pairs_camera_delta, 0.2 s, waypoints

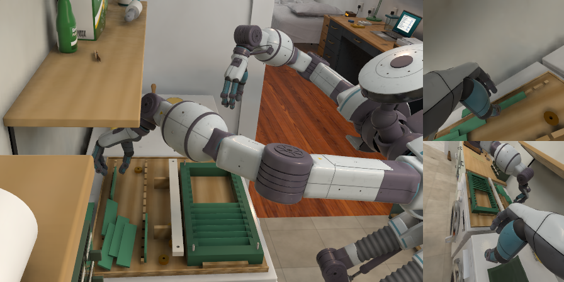R 86 -156 1608, -7 87 48, -48 39 -78, 56, tips 21 19 153, 34 96 154, 9 96 155. L -311 84 1321, -16 87 46, 98 8 19, 33, tips 21 -29 153, 30 -82 155, 6 -81 154. Base. Camera 825, 7 -87 -48

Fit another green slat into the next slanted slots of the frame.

R: position x=+0 y=+0 z=+0 thumb thumb_x=+0 thumb_y=+0 thumb_z=+0 | L: position x=+0 y=+2 z=+1 rotation rx=-0.1 ry=+0.1 rz=+0.1 grip=-13 thumb thumb_x=+0 thumb_y=-11 thumb_z=+0 index index_x=+0 index_y=+6 index_z=+0 middle middle_x=+0 middle_y=+5 middle_z=+0 | base forward=+0 left=+0 turn_left=+0.0
